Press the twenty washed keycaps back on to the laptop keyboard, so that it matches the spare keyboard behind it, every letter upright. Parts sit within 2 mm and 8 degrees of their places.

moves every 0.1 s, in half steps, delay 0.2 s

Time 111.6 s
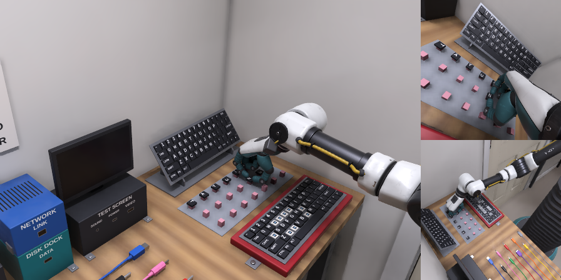C529 R531636446500600500423500564004t518533606i518560608m506544568r490540560l479540555e592584363

R512474484
R525472469
R539474452
R555478434
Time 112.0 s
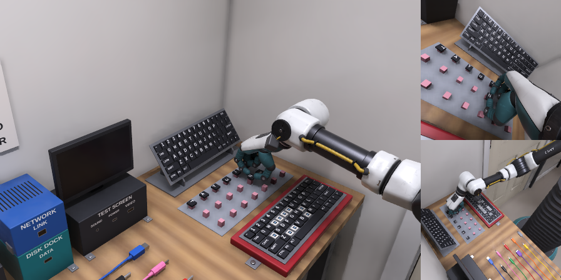C529 R531633445500600500423500564004t518533606i518560608m506543567r490541560l479540554e595584363

R565482418
R571488409
R574498406
R566506414
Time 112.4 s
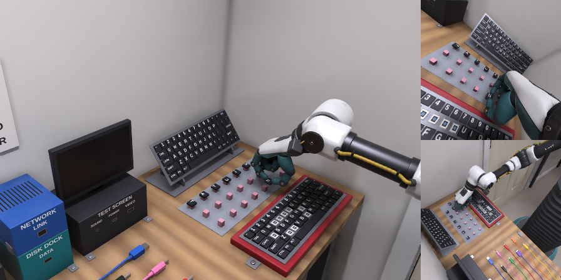C529 R542629433500600501424500565004t518533606i518560608m506543567r490541560l479540554e617583360

R552510430
R534510449
R521510470
R510508485
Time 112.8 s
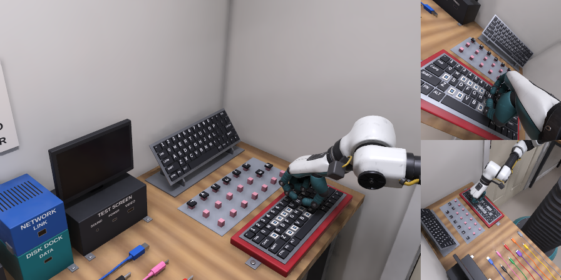C529 R555630416500600501424499564004t518533606i518560608m506543567r490541560l479540554e641569358

R505508495
hold
R499502498
hold
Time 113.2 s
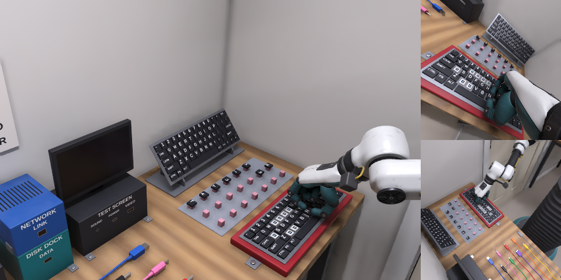C529 R558632412500600500423500564004t518533606i518560608m506543567r490541560l479540554e645565358

hold
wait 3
R496498501
hold
hold
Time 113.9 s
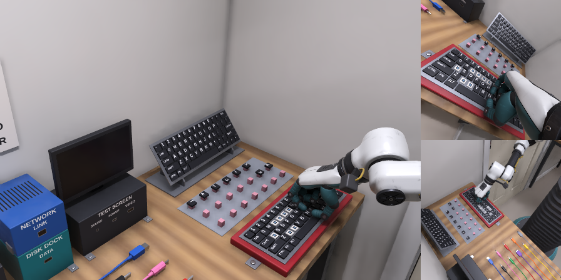C529 R558633412500600500423500564004t518533606i518560608m506543567r490541560l479540554e645565357

hold
Rr500501499l500500499
Rt500501500i500499500r500500499l500500499
R498500499t500499500i500501500r500499500l500500501
Rt500496500i500503500r500500501l500500501
Rt500494500i499506500
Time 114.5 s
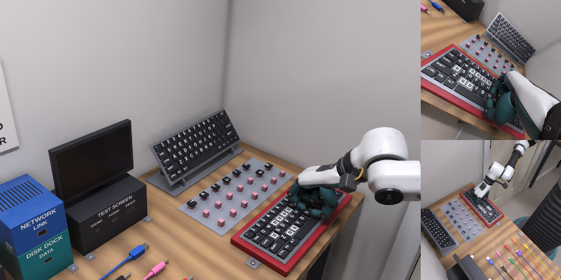C529 R558633412500600500423500564004t518533606i518560608m506543567r490541559l478540554e645566357

Rt500496500i499506500m500500503r500500502l500500502
Rm500500505r500500503
Rm500500506r500501503
R500496500r500500502l500500502
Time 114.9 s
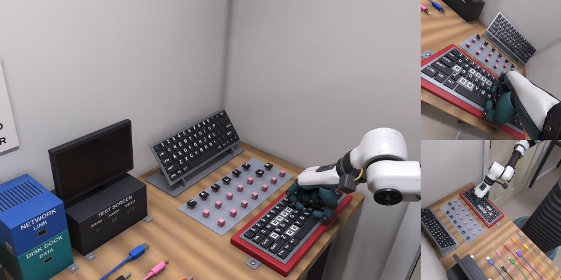C529 R558633412500600500423500564012t518527606i517565608m506543567r490541561l478540555e645567357

R498490501503500503500m500500503r500500502
R492486502505500505500
R482490509508500508500r500500502l501500501
R473496515509500510500
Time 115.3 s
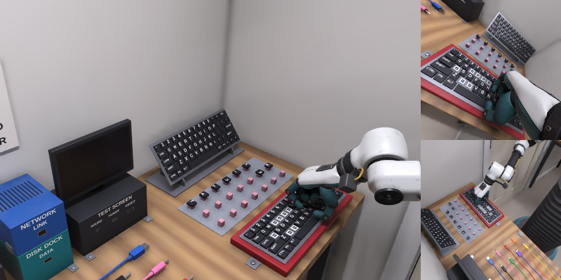C529 R558632413499600501423499564013t518527606i517567608m506543573r490541564l478540558e645566357

R479504514r500499501
R487508506l500499501
R496510501
R498508501
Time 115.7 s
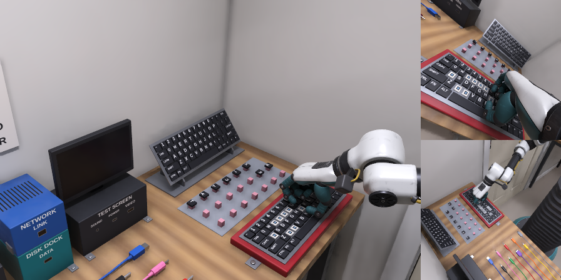C529 R554632415494600506424492564013t518527606i517567608m506543574r490541566l479540558e643571355

R500506500
Rt499500501
hold
hold
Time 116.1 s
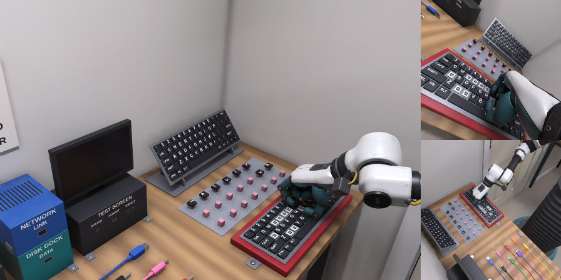C529 R554633415494600506424492564012t518528606i517567608m506543574r490540566l478539559e641573353

R500494500
R500486500
R494478510
R487474522499500498500
R480478541498500499500
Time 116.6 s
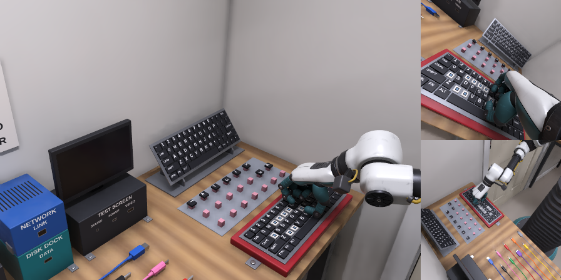C529 R554632416494600506424492564013t517527607i517567608m506543574r490540566l478539559e642572354

R474484559497500497500
R467490579497500497500
R460492591497500497500
R455498595497500497500
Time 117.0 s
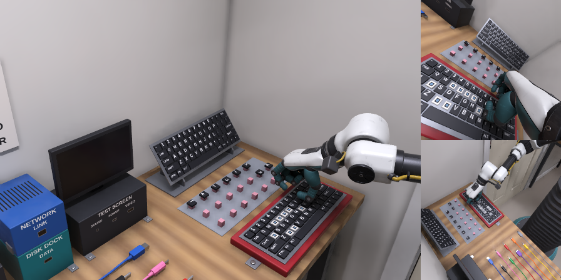C529 R550629425495600504424494564013t517527607i517567608m506543574r490540566l478539559e636573358

R456502590499502496500
R462510583499502496500
R469514568499500496500
R477518547499500496500
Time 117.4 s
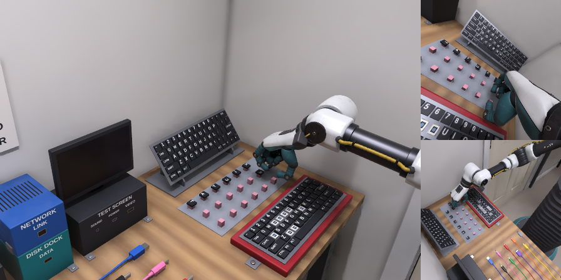C529 R541629445497600501424497565013t517527607i517567608m506543574r490540566l478539559e613581364

R485518531
R495518514
R501514504501500498500
R501510498
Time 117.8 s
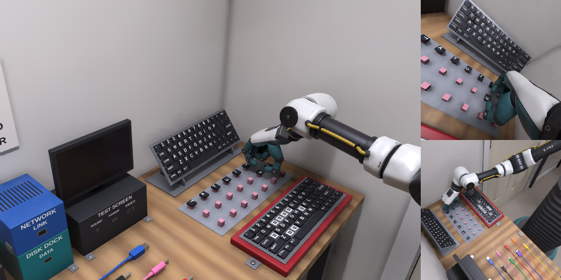C529 R537634454499600499424500565013t517527607i517567608m506543574r490540566l478539559e594579368

R499504496
hold
hold
hold
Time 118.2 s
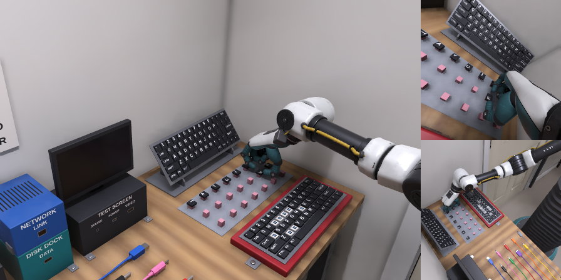C529 R537636454500600499424501564013t517527607i517567608m506543574r490540566l478539559e592579369

hold
hold
R503496497
R505494497
hold
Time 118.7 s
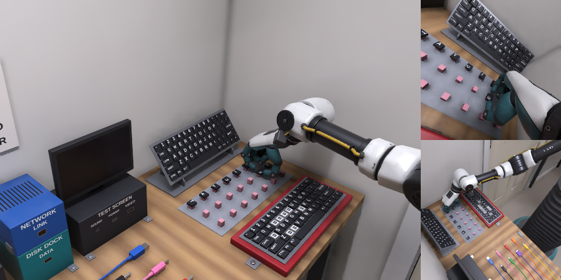C529 R537636454500600500424500565013t517527607i517567608m506543574r490540566l478539559e592579368

hold
R499496496
hold
Rt501505500i501495500
R497494497
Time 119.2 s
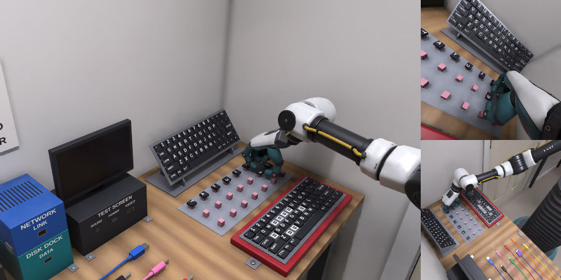C529 R538636454500600500424501565013t517527607i517567608m506543574r490540566l478539559e592579368

Ri501494500
Ri500494500
Ri501495500
R501496496t500502500i501494500
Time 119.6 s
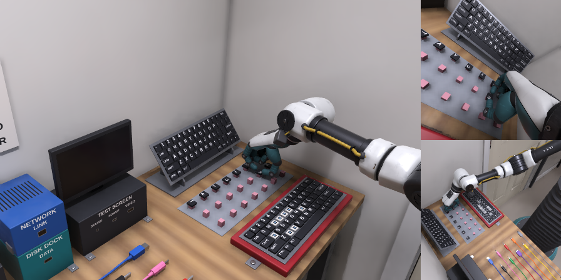C529 R537636454500600500424500565005t518532607i518561608m506543574r490540566l478539559e592579368

Rt500500498i500498498m500500499
Rt500502498i500498498m500500497r500500497l501501498
R501494498
R499486498t500504498i501495498m500500497r500500497l501500497
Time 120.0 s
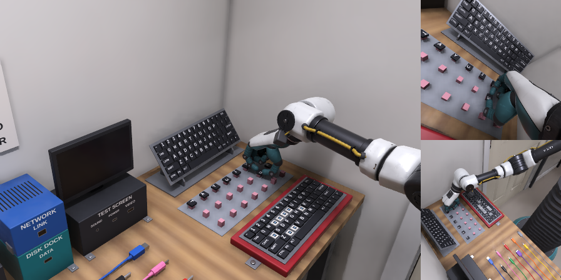C529 R537636454500600500424500565005t518531607i518558608m506543574r490540566l478539559e592579368

R501476496502506499500m500500497r500500497l500500498
R501472489502518499500t500503499m500500497l500500498
R501472479500528500500m500500497r500501498l500500498
R500474469501536502500
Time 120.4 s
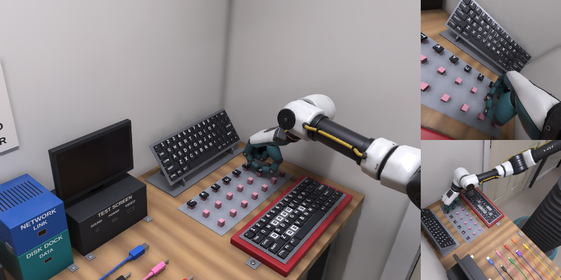C529 R537633454501600500426500567004t518532607i518559609m507543569r490540562l479540556e593579368

R501478458500538500500t500503498m500501498r499501498l500501498
R502484452500538500500
R501488448500540500500
R502494446500540500500
